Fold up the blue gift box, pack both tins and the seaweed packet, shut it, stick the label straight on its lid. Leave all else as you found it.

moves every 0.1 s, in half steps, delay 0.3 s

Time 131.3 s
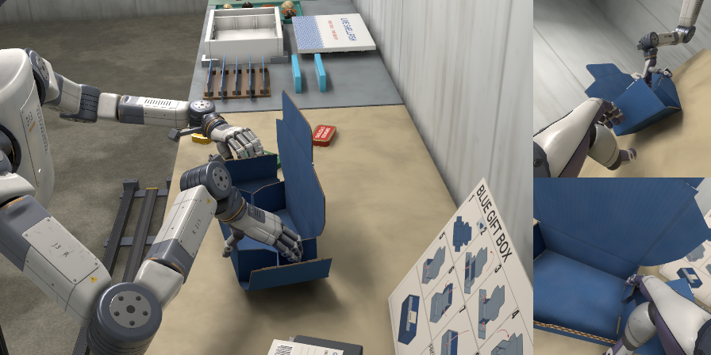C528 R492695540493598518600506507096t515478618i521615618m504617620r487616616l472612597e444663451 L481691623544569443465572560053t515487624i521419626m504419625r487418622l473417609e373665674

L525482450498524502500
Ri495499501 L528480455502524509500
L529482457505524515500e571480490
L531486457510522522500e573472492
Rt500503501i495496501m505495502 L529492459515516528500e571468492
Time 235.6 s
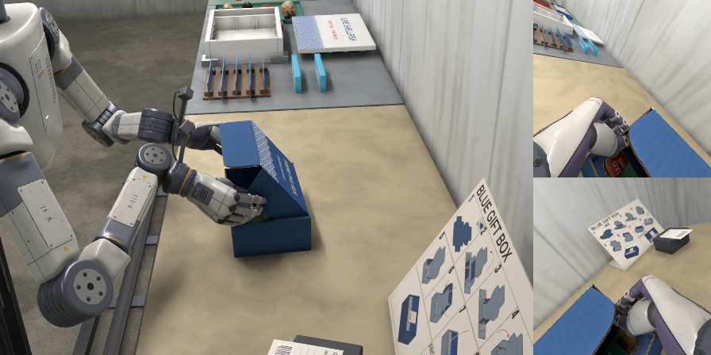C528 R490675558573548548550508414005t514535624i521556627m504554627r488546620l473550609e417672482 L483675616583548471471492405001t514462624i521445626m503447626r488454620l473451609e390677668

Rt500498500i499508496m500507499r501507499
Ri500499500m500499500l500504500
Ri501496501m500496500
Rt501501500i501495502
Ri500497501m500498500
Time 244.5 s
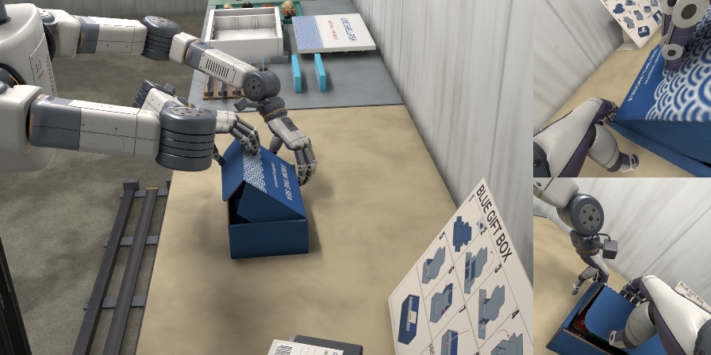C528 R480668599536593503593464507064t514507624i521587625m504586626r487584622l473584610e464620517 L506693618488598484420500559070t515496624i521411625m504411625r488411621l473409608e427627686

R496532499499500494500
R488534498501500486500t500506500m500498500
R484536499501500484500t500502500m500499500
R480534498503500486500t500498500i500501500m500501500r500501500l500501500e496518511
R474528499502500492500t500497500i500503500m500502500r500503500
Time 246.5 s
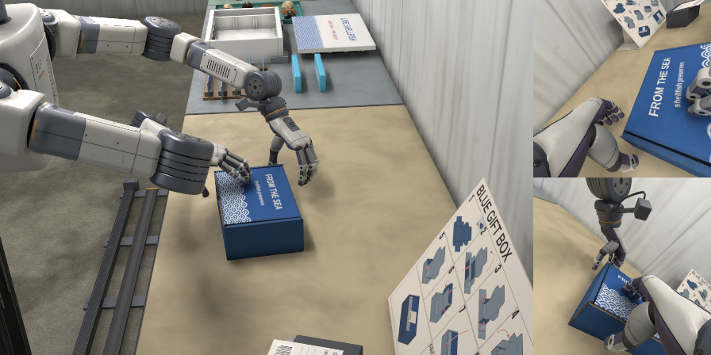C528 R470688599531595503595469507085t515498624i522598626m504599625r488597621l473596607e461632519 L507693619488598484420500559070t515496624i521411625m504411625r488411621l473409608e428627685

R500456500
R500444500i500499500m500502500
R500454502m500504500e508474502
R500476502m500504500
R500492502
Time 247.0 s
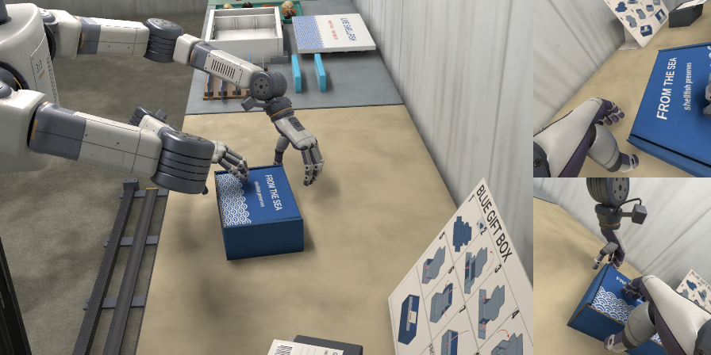C528 R470684598531595502595469507081t515498624i521596626m504591625r488597622l473596607e461631519 L510693619488598484420500559070t515496624i521411625m504411625r488411621l473409608e429628684

Rm500501500
hold
hold
R500484500 L484480509502496498500e487478522
R500470500 L467460522503490495500e470462545
R500464500 L439438541506484493500
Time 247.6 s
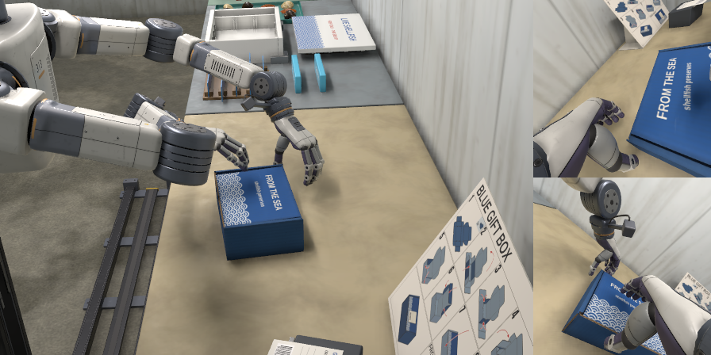C528 R470678599530595502595469508082t515498624i521595626m504595625r488597622l473596607e462627519 L510693619488598484420500559070t515496624i521411625m504411625r488411621l473409608e429628683

R498474500 L413432556508478491500
R498486500 L399434565508476491500
R500494500 L392442568508476491500
L390450569508476491500
L390450569508476491500
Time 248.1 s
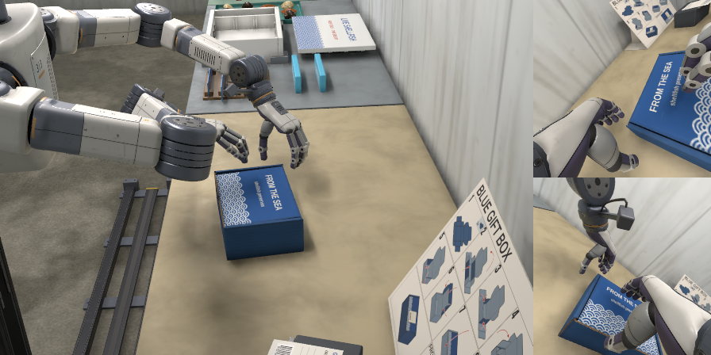C528 R470672599530595502595469507082t515498624i521595626m504595625r488597622l473596607e463625519 L499683626494599487414501551070t515496624i521411625m504411625r488411621l473409608e419619696

L390452569510476492500
L392452568510476492500
L415462554507482493500
L441472539505488497500
L472486519502494500500
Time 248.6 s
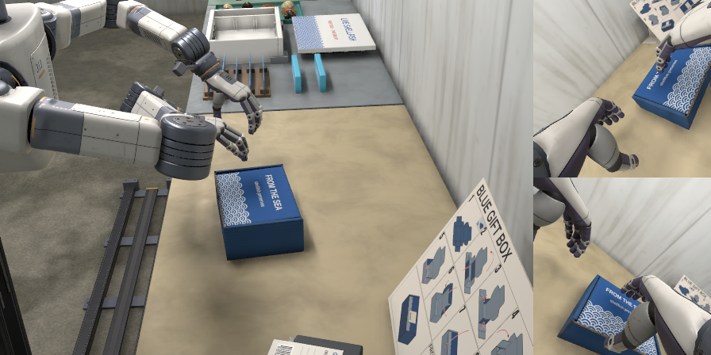C528 R470671599530595502595469508082t515498624i521595626m504595625r488597622l473596607e463624519 L473670643505600494406507532070t515496624i521411625m504411625r488411621l473409608e389611712

hold
hold
L502502502
hold
Rt500499500i499501500m500499500
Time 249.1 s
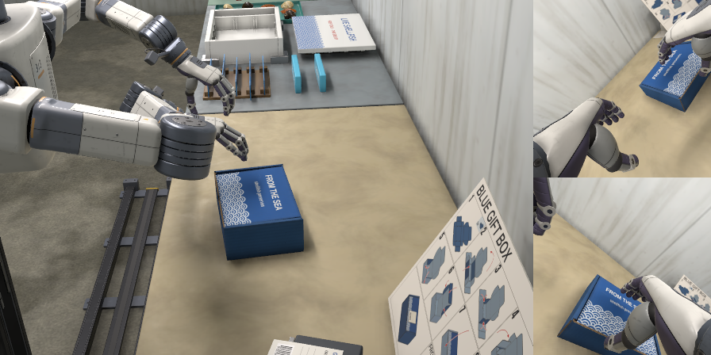C528 R470671599531595502595469508082t515498624i521595626m504595625r488597622l473596607e463624519 L460664651509600498403509523070t515496624i521411625m504411625r488411621l473409608e372607715

Rt500497500i498504500m500488499r500492500l500499500
Rt500494500i496507499m501461482r500466492l502481504
Rt501492499i495508498m501454463r501448469l505453492
Rt501493499m502464458r502456451l506447466
Ri498503499m501486471r502478456l503466449
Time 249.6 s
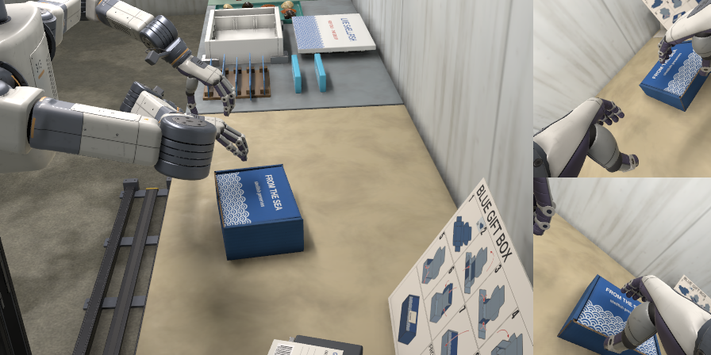C528 R470671599531595502595469508083t514497624i521597626m504592625r488595622l473595607e463624519 L460664652508600498403509523070t515496624i521411625m504411625r488411621l473409608e372607715

Rm501496487r500496476l500492464
Rm500499494r501500492l500502483
Rm500500495l500501496
Rr501500498l500501497
Rr500500499l500500499
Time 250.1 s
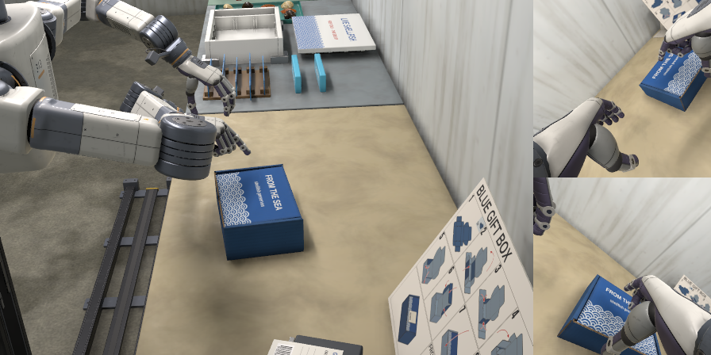C528 R470671599531595502595469508072t515488623i516605624m506544578r489540568l478538564e463624519 L460664652508600498403509523070t515496624i521411625m504411625r488411621l473409608e372607715

Rl501500499
Re495522495
Re482562490
Re470592486
Re460600488
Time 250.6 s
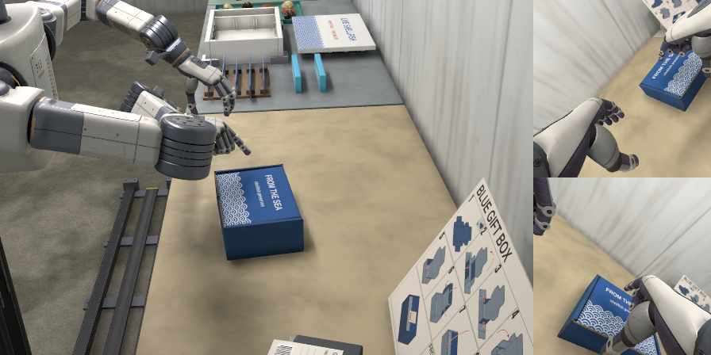C528 R470671599531595502595469508072t515488623i516605624m506544574r490540566l479539560e463624519 L460664652508600498403509523070t515496624i521411625m504411625r488411621l473409608e372607715

Re455596493
Re447596499
Re444590505 L500500500
Re437586510
R500500502e432582513
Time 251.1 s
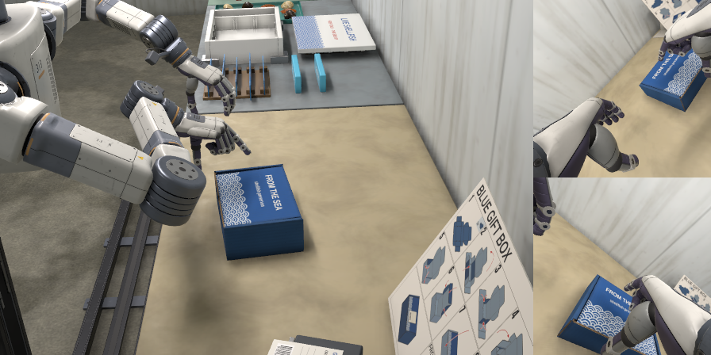C528 R470671599530595502595470508072t515488623i516605624m506544574r490540566l479539560e456644516 L460664652508600498403509523070t515496624i521411625m504411625r488411621l473409608e372607715

Re427578520
Re424572523
Re419568528
Re414562533
Re408556538
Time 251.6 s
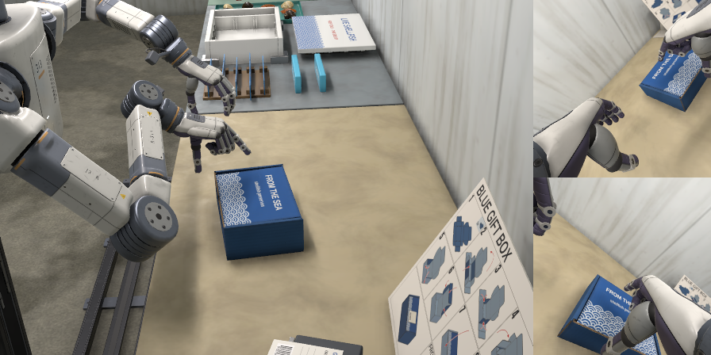C528 R470671599530595502595470508072t515488623i516605624m506544574r490540566l479539560e436668520 L460664652508600498403509523070t515496624i521411625m504411625r488411621l473409608e372607715

Re405548544
Re400542549
Re413530546
hold
R500500500
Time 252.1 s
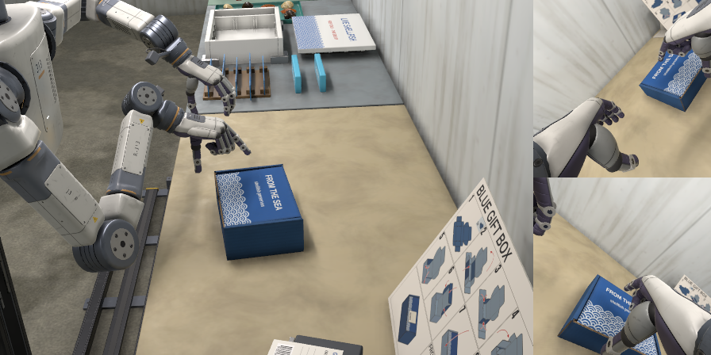C528 R470671599530595502595470508072t515488623i516605624m506544574r490540566l479539560e419680528 L460664652508600498403509523070t515496624i521411625m504411625r488411621l473409608e372607715

hold
hold
hold
hold
R501504474501502496500t500503501i500497501e514502462
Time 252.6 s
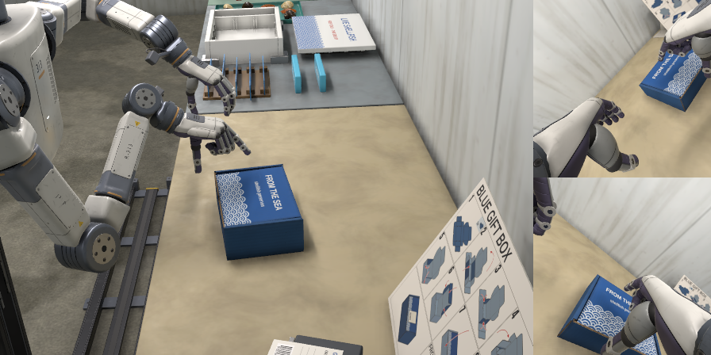C528 R470671599530595502595469508072t515488623i516605624m506544574r490540566l479539560e408683534 L460664652508600498403509523070t515496624i521411625m504411625r488411621l473409608e372607715

R506508442500504490500t499506502i499494502e515506426
R510514400499508484500t500509503i500490503m500500499r500500499l500500499e500510390
R513516376498508479500t500506501i500493501m500499500r500500499l500501500e475510370
R512518364497510477500i500497500m500500501r499500500l500501500e462504355
R512518364497510475500t500501499i500499499m500500501r500500501l500500501e455492352
R514518364499510475500t500502499i500498499l500499500e449478351
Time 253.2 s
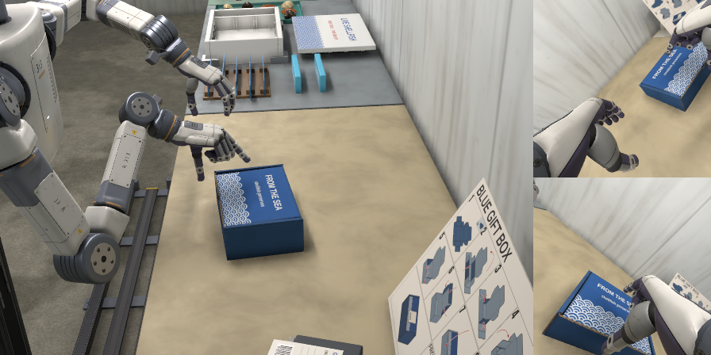C528 R471672589536593501593464505064t515493625i515600626m506544574r490540566l479539560e409684522 L460664652508600498403509523070t515496624i521411625m504411625r488411621l473409608e372607715

R514518364499510477500t500503500i500496500e444462354
R514518364497510477500t500505500i500495500e443448360
R514518364497510475500t500505500i500495500e441436368
R514520362497510475500i500496500e444424376
R514520362497510475500t500509500i500496500e447416389
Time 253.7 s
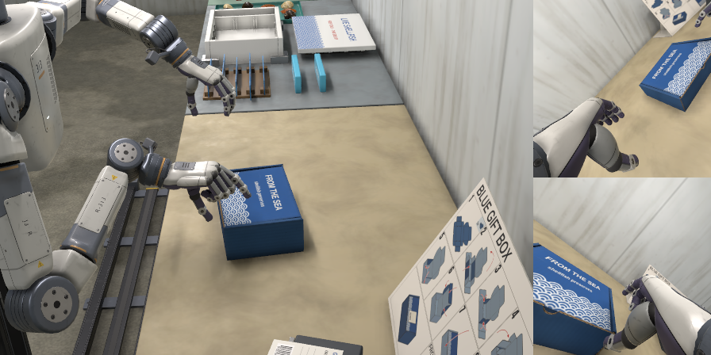C528 R475676554554584496584445498055t516498624i515593625m506544575r490540566l478539560e397681485 L460664652508600498403509523070t515496624i521411625m504411625r488411621l473409608e372607715

R514520362497512477500t499504500i499495500e454412405
R514520364497512477500t500509500e461414421
R515518364499510475500t500503500i500496500e470418435
R516520362499510475500t500509500i500495500e476424446
R515520364499510475500t500503500e486436460
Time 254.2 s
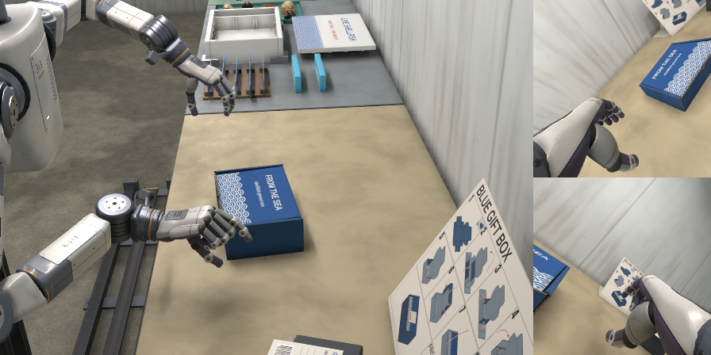C528 R479681517571569488569428493042t515508625i515585625m506544575r490540566l478539560e382658452 L460664652508600498403509523070t515496624i521411625m504411625r488411621l473409608e372607715

R513520366497512475500t500508500i500495500e491450472
R514520364497512475500t500502500i500495500
R514518370499510477500t500503500i500495500
R511514394500508482500t500503500i500495500
R509510428498506487500t500504499i500495499m500500499r500500499
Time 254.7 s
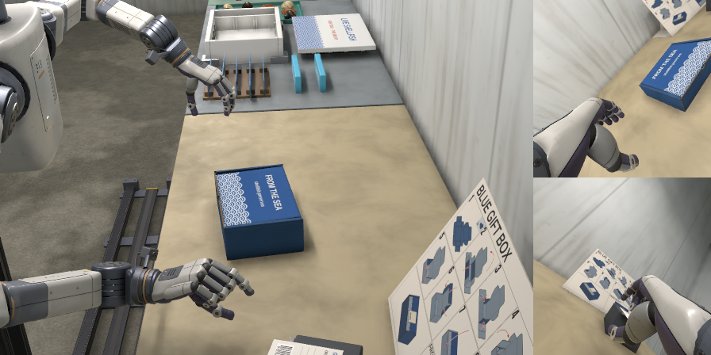C528 R483685486582554481553416490031t515516625i515579625m506544575r490540566l478539560e378644443 L460664652508600498403509523070t515496624i521411625m504411625r488411621l473409608e372607715

R503504464499506494500t500503500i500498500
Rt500505499i500494499
R500500500t500499500i500501500m500500501
R500500500500500500500t500499500i500501500m500500501
hold
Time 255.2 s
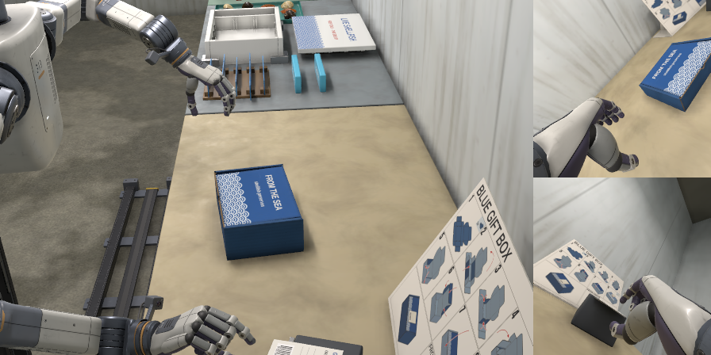C528 R485687463587542476541409489022t515521624i515573625m506543574r490540566l478539560e378640441 L460664652508600498403509523070t515496624i521411625m504411625r488411621l473409608e372607715

hold
R513500498
R526500495t500504500i500496500
R541500490
R545502489t500504500i500496500
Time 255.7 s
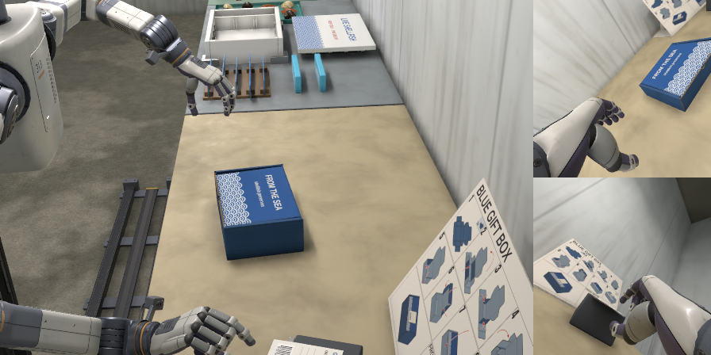C528 R485687463587542475540409488022t515521624i515573625m506543574r490540566l478539560e378641441 L460664652508600498403509523070t515496624i521411625m504411625r488411621l473409608e372607715

R545500489t500504500i500496500
R535500491i500496500
R522500492t500503500i500496500
R511500496t500503500i500496500
R504500499t500504500i500496500
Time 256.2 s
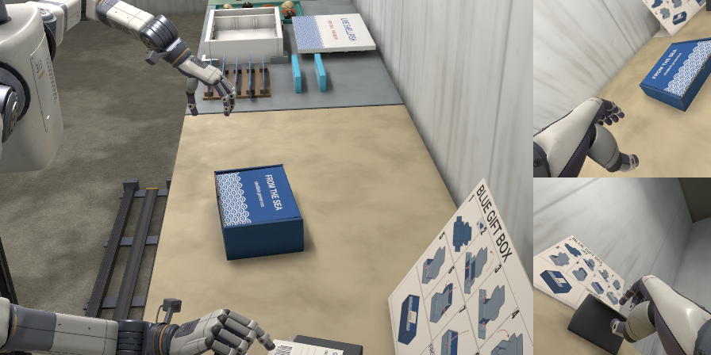C528 R495687460587542475540409488014t515526624i515568625m506543574r490540566l478539560e382645443 L460664652508600498403509523070t515496624i521411625m504411625r488411621l473409608e372607715

Rt500504500i500495500
Rt499504500i500495500
Rt499504500i500495500
Rt500504500i501495500
Rt500504500i500495500
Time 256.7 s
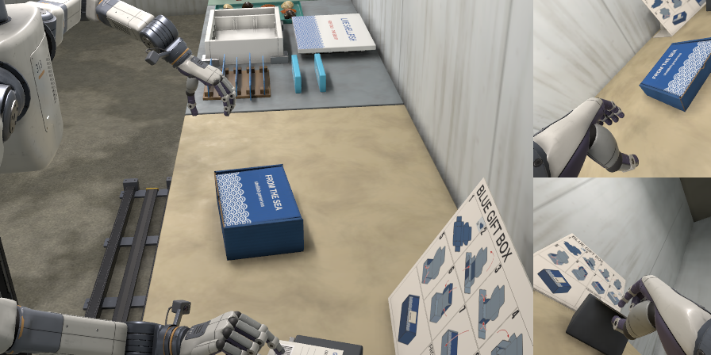C528 R497687459587542475541409488006t515531624i516562625m506543574r490540566l478539560e382646444 L460664652508600498403509523070t515496624i521411625m504411625r488411621l473409608e372607715

Rt500504500i500495500
Rt500504500i500495500
Rt500504500i501495499
Rt500501500i500498499
Rt501504499i501494498m500500499
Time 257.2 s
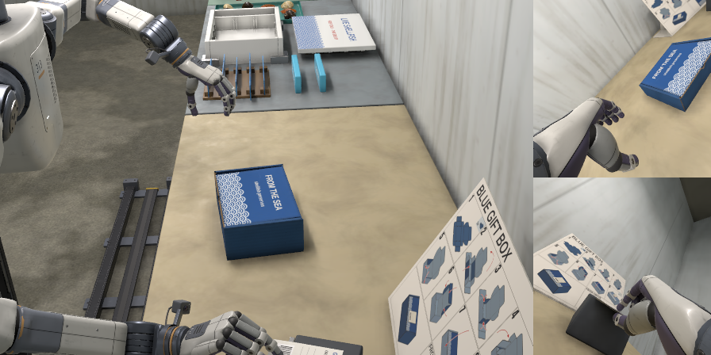C528 R497687459587542475540409488000t515537624i516555626m506543574r490540566l478539560e382646444 L460664652508600498403509523070t515496624i521411625m504411625r488411621l473409608e372607715

Rt501508497i502490497m500500497r500500498l501501498
Rt501511496i502487495r500500497
Rm500500497r500500497l501501497
Rm500500497r500500497
Rm500500497r500500497l500500498
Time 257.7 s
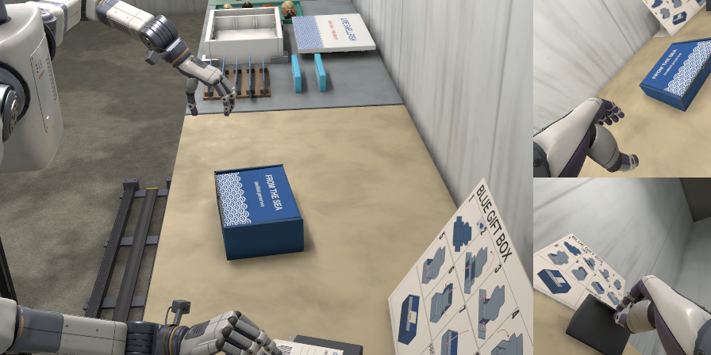C528 R497687459587542475540409488000t515539624i517553626m506543573r490540565l479539558e382646444 L460664652508600498403509523070t515496624i521411625m504411625r488411621l473409608e372607715

Rm500500497r500500497l500500498
Rm500500497r500500497l500500498e513488495
Rm500500497l500501498e529472488
Rm500500497r500501497l500501498e540462484
Re540464486
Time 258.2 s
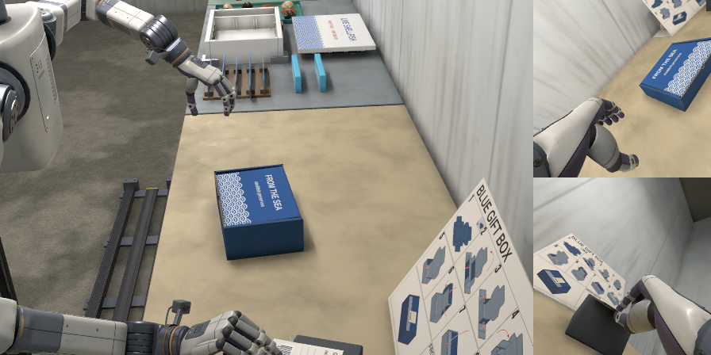C528 R497687459587542475540409488000t515540624i516553625m506544569r490540561l479540555e382646444 L460664652508600498403509523070t515496624i521411625m504411625r488411621l473409608e372607715

Rm500501497l500501498e537468489
Rr499501499e537470491
Re534474495
Re531474496
Rr500502499e531476498
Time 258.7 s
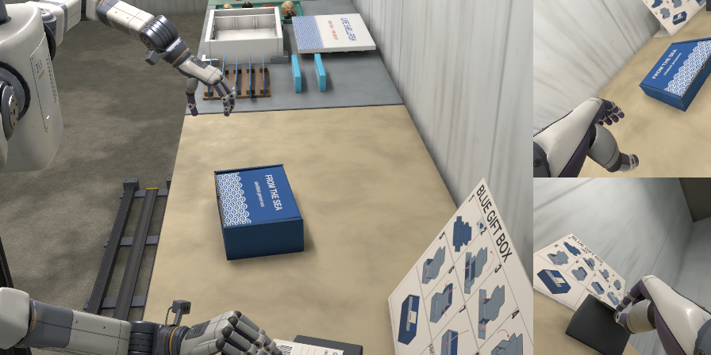C528 R497687459587542475540409488000t515540624i516553625m506544564r490541557l478541552e392637440 L460664652508600498403509523070t515496624i521411625m504411625r488411621l473409608e372607715

Re529478498
Re527482499
Re523480499
Re524482501
Re526482501
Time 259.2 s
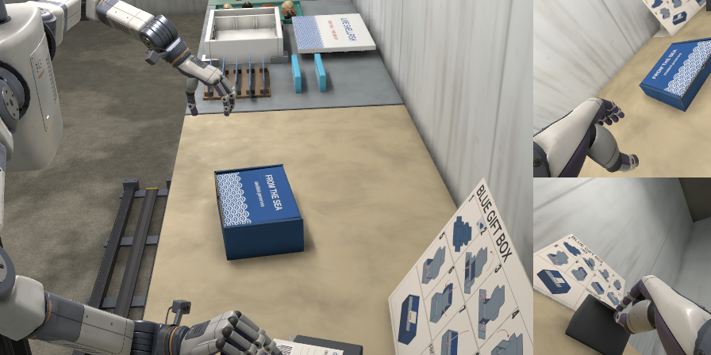C528 R497687459587542475540409488000t515540624i516553625m506545563r490543556l478542551e398632440 L460664652508600498403509523070t515496624i521411625m504411625r488411621l473409608e372607715

Re526484503
Re524484503
Re522482502
Re524488505
Re525484505
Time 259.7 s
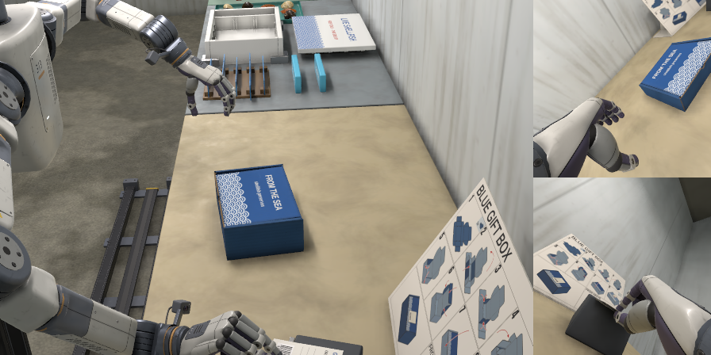C528 R497687459587542475540409488000t515540624i516552625m506545563r490543556l478542551e404628440 L460664652508600498403509523070t515496624i521411625m504411625r488411621l473409608e372607715

Re525482505
Re529486508
Re529484508
hold
Re513494505
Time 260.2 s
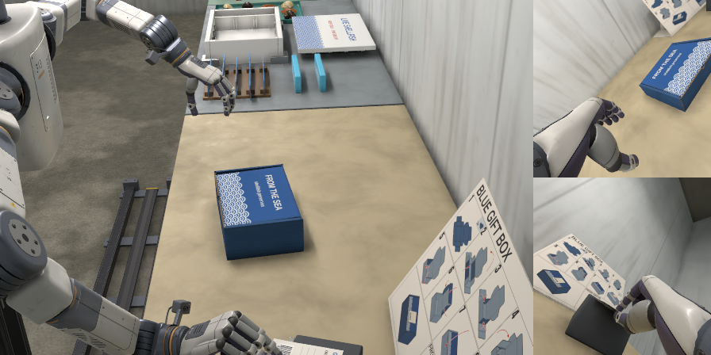C528 R497687459587542475540409488000t515540624i516552625m506545563r490543556l478542551e412623441 L460664652508600498403509523070t515496624i521411625m504411625r488411621l473409608e372607715

hold
hold
hold
R500496500500502502500 L515504487502512500500t500498500i500501500m500501500r500505500l500504501
R500490500 L531510470502526500500t500494500i500503500r500506500l500506501
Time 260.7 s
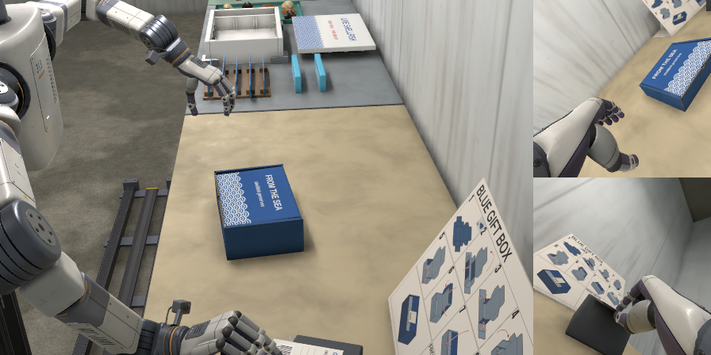C528 R497687459587542475540409488000t515540624i516552625m506545563r490543556l478542551e415621442 L460664652508600498403509523070t515496624i521411625m504411625r488411621l473409608e372607715

R502480500e478488487 L554514448504544503500i500505500m500505500l500507501
R504468499500500502500e469488483 L567518434503556505500t500490500i500511500m500511500r500510500l500511500e602510482
R509456498 L572518425503564505500t500489500i500512500m500512500r500505500l500505500e618506473
R513448497 L572520425504566503500t500497500i500501500m500500499
R517442495 L574522425505566503500t501492499i500503500m500501499r500504500l500502500
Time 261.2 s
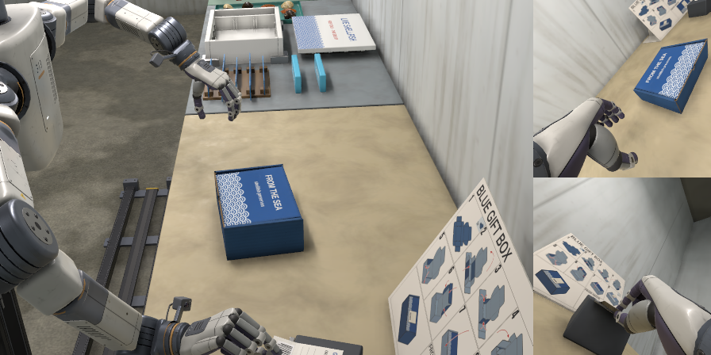C528 R498685459587543474541409488000t515540624i517552625m506545563r490543556l478542551e413620441 L466665646507600498408507538064t515492624i521413625m504413625r488416621l473415609e380609714

R519438496 L574522427505564503500t500497500i500505500m500505500r500505500l500504500
R512446513500498498500 L570520429504562503500i500505500m500504500l500504500
R496460538502496498500 L562516437502556502500t500498500i500504500m500504500r500503500
R475476570502492498500 L542510454502540502500t500497500m500501500
R460488594502490498500 L521506476502520500500t501491498i500505499m500502499
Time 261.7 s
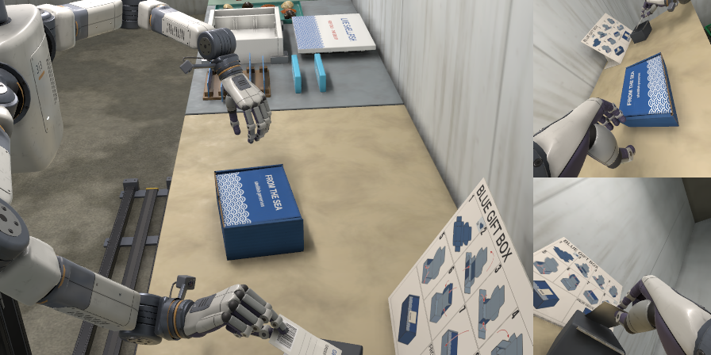C528 R501673458586543474541410488000t515541623i517551625m506545563r490543556l478542551e406615437 L483670628502600499442502581043t515480624i521424625m504422625r488424621l473423609e410612703

R453496609502490498500e528514512 L506502493500506498500t500498500i500502500m500501500
R457496612503490496500 Lt500494499i500504499m500502500
R463496611502490498500 L502500502500500500500t499504501i500498501
R465498613504490499500
R467494614504490499500e555536532
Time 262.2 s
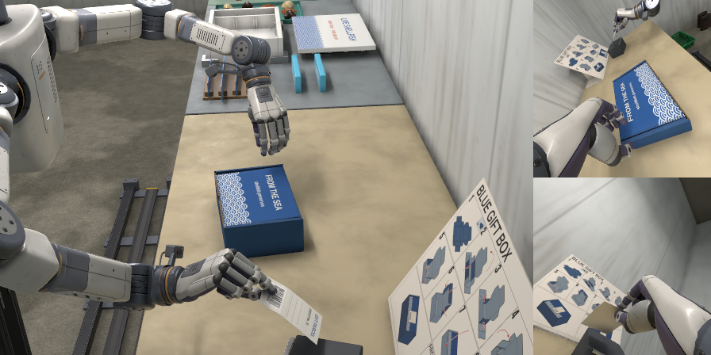C528 R495667476588543480541410489000t515541623i517551625m506545563r490543556l478542551e406615438 L492673618500600500467500595032t516474623i521430625m504426624r488427621l473424609e424616692

R469494612504490499500e559540539 Li500499500
R472492615502490498500e566544548 L498500502
R474494615502490498500t502508497i502490496e557556552
R476494618503488496500e548566557
R478496616504488499500e531578559
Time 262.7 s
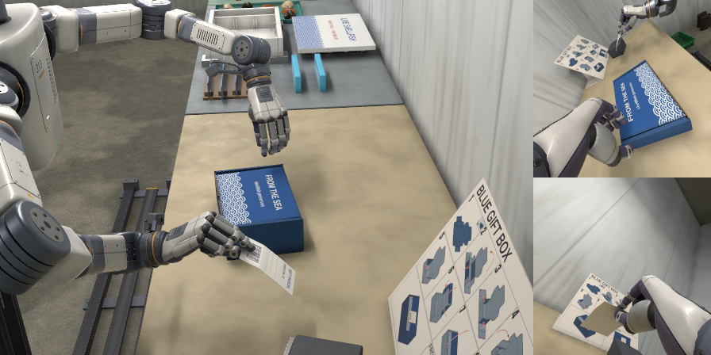C528 R486666505590542489541409490000t515541623i517551625m506545563r490543556l478542551e419623444 L493673618500600500467500595035t515478624i521428626m504428625r488427621l473424609e424616692

R482496617504490499500e518588563
R484496617502490498500e506596569
R486496620503490496500e501596576
R490498616503490496500e510578582
R497500616504490499500e522558590
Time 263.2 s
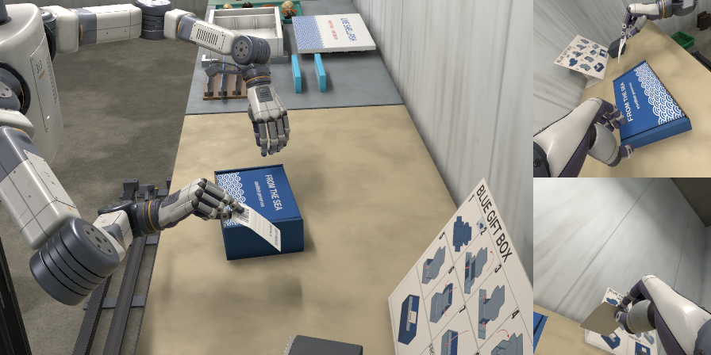C528 R481664537591541498541409491000t515541623i517551625m506545563r490543556l478542551e430646462 L492673618500600500467500595036t515478624i521428626m504428625r488427621l473424609e424616692

R501504616504488499500e532544594
R509510616504488499500e531536596
R516514611502490498500e526528593
R523518597502490498500e520518580
R525520577502492498500e514512562
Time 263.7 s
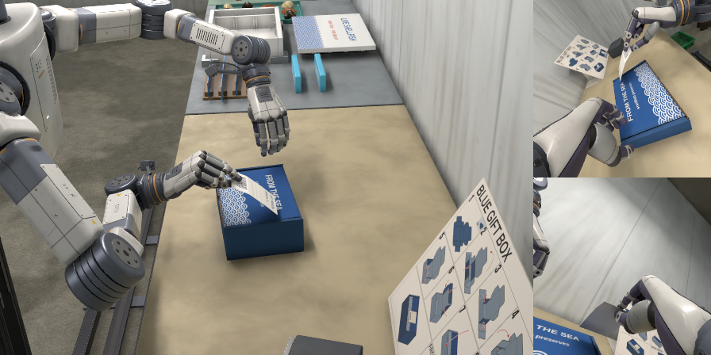C528 R480664566592539507540409491000t515541623i517551625m506545563r490543556l478542551e435661485 L492673618500600500467500595036t515478624i521428626m504428625r488427621l473424609e424616692

R520516543e507504534
R509508516
hold
hold
hold
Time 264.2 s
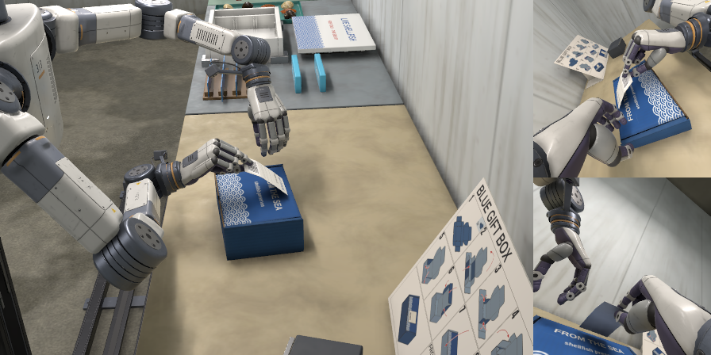C528 R485668585592538513539408492000t515541623i517551625m506545563r490543556l478542551e438663498 L493673618500600500467500595036t515478624i521428626m504428625r488427621l473424609e424616692

hold
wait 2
L502500500
L502500502
hold
hold
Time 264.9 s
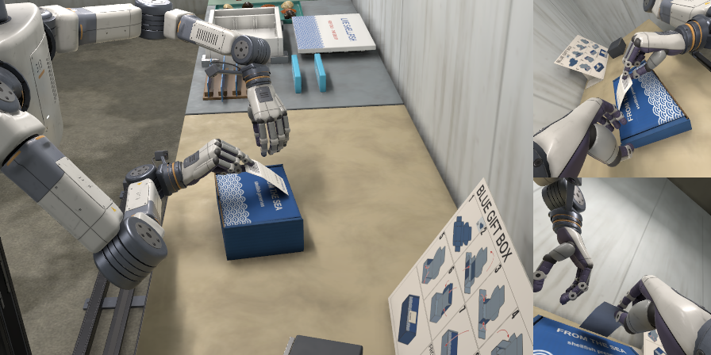C528 R485668585592538513539408492000t515541623i517551625m506545563r490543556l478542551e438664498 L492673618500600500467500595036t515478624i521428626m504428625r488427621l473424609e424616692

Rt503508497
hold
R500500500500498500500
R496504501
R490510500 L500500490
R482520498502500498500 L503502474
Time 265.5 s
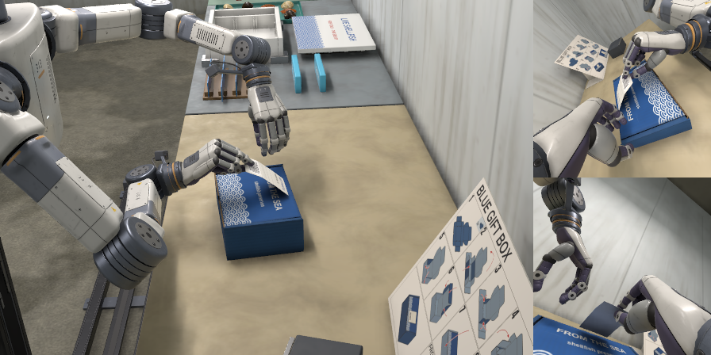C528 R485668585592538513539408492000t516541623i517551625m506545563r490543556l478542551e438663498 L493673619500600500467500595036t515478624i521428626m504428625r488427621l473424609e424616692

R478526498 L505506446
R478532498 L509508418
R480534496 L509510396e552502443
R484532497 L512510390e556500434
R488526498 L510516400500502500500e547502438
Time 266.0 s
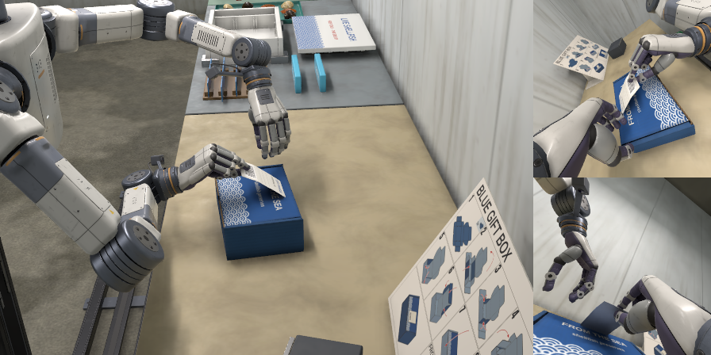C528 R481672585592537514539408492000t516541623i517551625m506545563r490543556l478542551e435666498 L493674612500600500467500595036t515478624i521428626m504428625r488427621l473424609e429617687

R494516499 L508526422
R500508500 L504536452
R506504501 L502542478
R508502502 L501538496
R508500502 L500526500
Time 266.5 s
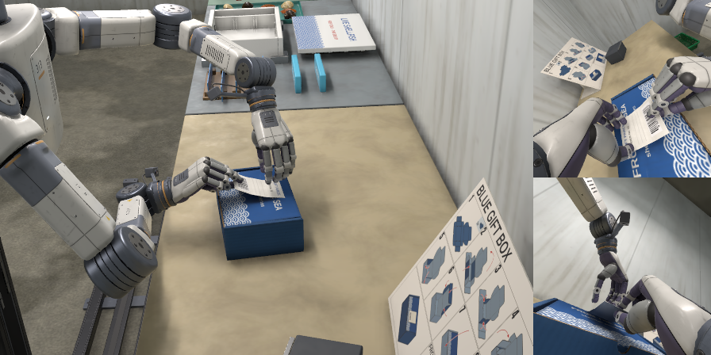C528 R478678585592537514538408491000t516541623i517551625m506545563r490543556l478542551e433668498 L495677590500600501468499595036t515478624i521428626m504428625r488427621l473424609e438617675

Rt501504499i500495499 L498516502
Rt500499500i500499500 L498516502500500500500
Rt500498500i500502500 Lt502500500
Rt500496500i500507501 Lm500500501
R506502501t500492500i498513500m500499503r500499502l500499501
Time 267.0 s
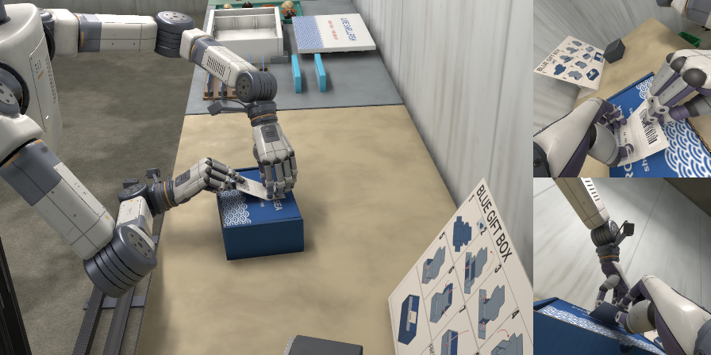C528 R479679585592537514538408492000t516541623i517551625m506545563r490543556l478542551e433668498 L496683587500600500468500595036t514478624i521428625m504428625r488427621l473424609e439621672

Rt500490501i498516500m500500506r500496503l500499504 Lt503500501
Rt500490501i498511500m500500506r500499505l500499503 Li500498500
Rt500492501i499503500m500500503r500499503l501499505
Rt501494500m500500502r500501505 Lt503500500
Ri500497499m500500502l500500503 Lt504500500m500499500
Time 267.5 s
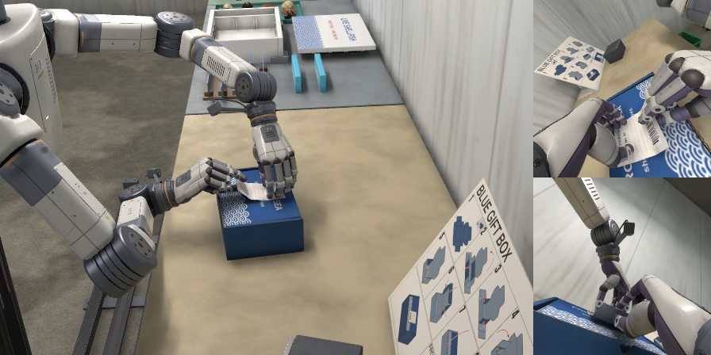C528 R480679585592537514538408492008t515531624i516563626m506544567r490541558l478540553e433668499 L496683587501600500468501595036t514479624i521429625m504428625r488427621l473424609e439621672

Rl500500502 Li500501500
Rt502500501m500500502r500500502 Lm500498501
Rt502501501m500500502
Rt502502501m500500502l501500501
Rm500500502r500499501
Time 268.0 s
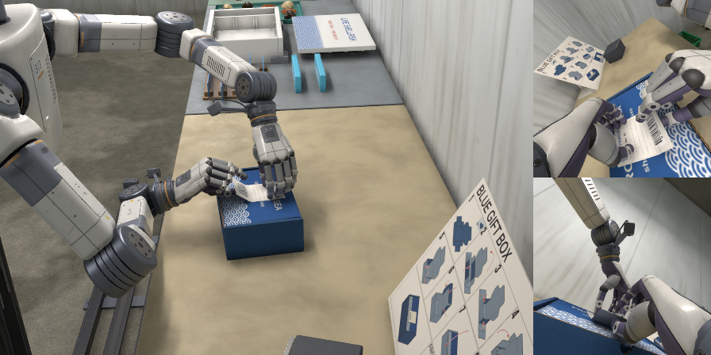C528 R480679585592537514538408492014t514525624i515563626m506544570r490541564l478540558e433668498 L496683587501600500468500595036t514479624i521427625m504428625r488427621l473424609e439621672

Rt502502500m500500502l501499501 Lt504500500
Li499501500m500498501
Lt505500500
R504502501t502501500 Lt505499501m500497501
Lt504499501
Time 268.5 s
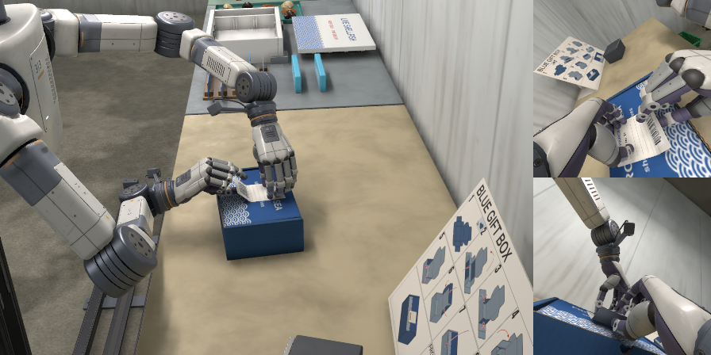C528 R480679585592537514538408492011t515527625i515563625m506544573r490540566l479539559e433668498 L496683587501600500468500595036t514479624i521427625m504428625r488427621l473424609e439621672

Rt502501500
hold
Rt501501500 Lm499498501
Li501500500
R494500499
